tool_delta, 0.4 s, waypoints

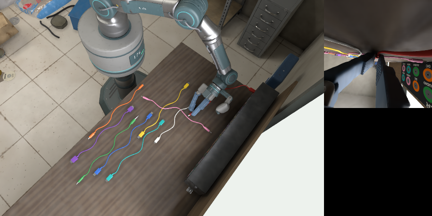R 172 1048 410, -63 47 -62, 63 -15 -76, 9. Base. Camera 1067, 1 92 38, 100 -1 0

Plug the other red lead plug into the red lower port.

R477508481487506493498
